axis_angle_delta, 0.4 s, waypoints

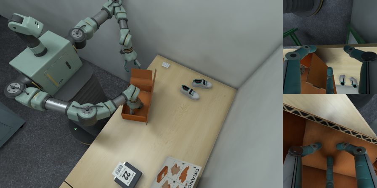R 482 132 15, 0 -1 -100, -21 98 -1, 43, tips 0 -33 145, 24 14 144, -24 14 144. L 320 378 99, 26 -11 -96, -39 90 -21, 82, tips 0 49 146, 43 -24 147, -43 -25 147. Base. Camera 803 -212 1111, -28 38 -88, 85 53 -4

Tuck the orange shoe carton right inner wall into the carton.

right position: 0.1 -0.1 3.3; rotation: 0.70 0.21 0.69 1.1; gripper: 5.2; thumb: 0.0 0.1 0.1; index: 0.3 0.2 0.1; middle: -0.4 0.3 0.1
left position: 0.1 0.1 -0.1; gripper: 8.3; thumb: 0.0 0.0 0.0; index: 0.0 0.0 0.0; middle: 0.0 0.0 0.0
base: 0.0 0.0 0.0
